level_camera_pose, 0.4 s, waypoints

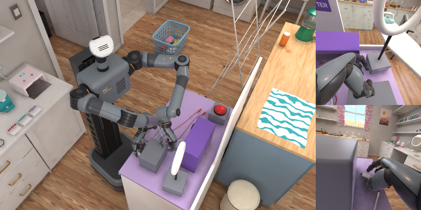R -103 1560 866, 18 84 -50, -77 -20 -61, 3, tips 22 48 120, 28 90 125, 6 44 75, -13 40 67. L 49 1394 790, -43 76 -49, -90 -30 33, 15, tips 17 -24 107, 26 -68 109, 6 -44 75, -13 -40 67. Base. Camera 2421, 0 78 63, 100 -1 0
R474890467518584450423480439003t500500500i500500500m500500500r500500500 L512849448457576451410470533015t500500500i500500500m500500500r500500500 B500500500

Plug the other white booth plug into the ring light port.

R472890465518584450423480439004t499499500 Lr500499500
